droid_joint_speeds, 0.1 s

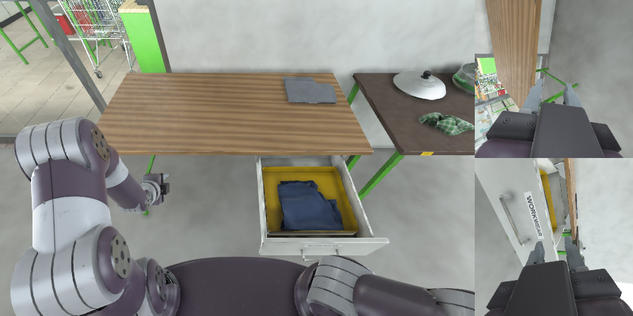R joints 122 47 67 81 -117 -66 -103, 163 -367 204, 96 1 -29, 29 -1 96, 42. L joints 20 4 56 115 -22 -37 -87, 426 266 309, 68 0 -73, -73 0 -68, 43. Torso joints 705. Base. Head 0 52. Camera 15 -1 974, 62 0 -78, 0 -100 0

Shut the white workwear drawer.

[0.26, 1.07, -0.28, -0.83, -0.37, -0.32, 0.09, 0.55, 0.00, 0.00, 0.00, 0.00, 0.00, 0.00, 0.00, 0.55, 0.000, 0.000, 0.000, 0.00, 0.00, 0.00]
